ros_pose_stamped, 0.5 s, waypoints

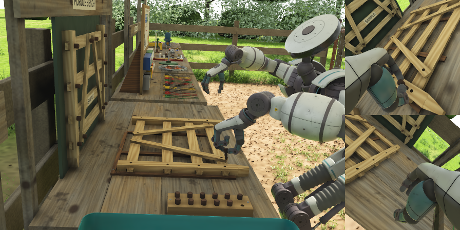R 528 -424 159, -1 -1 -100, 98 17 -1, 52, tips 21 22 153, 30 94 155, 5 94 155. L 586 365 93, 2 -1 -100, -83 55 -2, 3, tips 24 -40 133, 27 -73 136, 9 -55 81. Base. Camera 834 1540 588, -3 -96 -29, -100 2 5
right_pose: {position: {x: 0.5280, y: -0.4240, z: 0.1591}, orientation: {x: -0.643, y: -0.766, z: 0.005, w: 0.002}}
right_gripper: {position: 0.0518}
right_thumb: {thumb_x: 0.0213, thumb_y: 0.0217, thumb_z: 0.1533}
right_index: {index_x: 0.0303, index_y: 0.0940, index_z: 0.1547}
right_middle: {middle_x: 0.0054, middle_y: 0.0939, middle_z: 0.1545}
left_pose: {position: {x: 0.5859, y: 0.3650, z: 0.0928}, orientation: {x: -0.474, y: 0.880, z: -0.008, w: 0.009}}
left_gripper: {position: 0.0032}
left_thumb: {thumb_x: 0.0244, thumb_y: -0.0404, thumb_z: 0.1332}
left_index: {index_x: 0.0272, index_y: -0.0730, index_z: 0.1359}
left_middle: {middle_x: 0.0087, middle_y: -0.0550, middle_z: 0.0806}
base: {forward: 0.0000, left: 0.0000, turn_left: 0.000}

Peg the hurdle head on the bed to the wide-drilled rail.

right_pose: {position: {x: 0.5280, y: -0.4242, z: 0.1590}, orientation: {x: -0.643, y: -0.766, z: 0.005, w: 0.002}}
right_gripper: {position: 0.0517}
right_thumb: {thumb_x: 0.0212, thumb_y: 0.0219, thumb_z: 0.1533}
right_index: {index_x: 0.0302, index_y: 0.0941, index_z: 0.1547}
right_middle: {middle_x: 0.0055, middle_y: 0.0939, middle_z: 0.1545}
left_pose: {position: {x: 0.5867, y: 0.3648, z: 0.0761}, orientation: {x: -0.474, y: 0.880, z: -0.009, w: 0.008}}
left_gripper: {position: 0.0000}
left_thumb: {thumb_x: 0.0251, thumb_y: -0.0441, thumb_z: 0.1319}
left_index: {index_x: 0.0278, index_y: -0.0693, index_z: 0.1345}
left_middle: {middle_x: 0.0087, middle_y: -0.0545, middle_z: 0.0812}
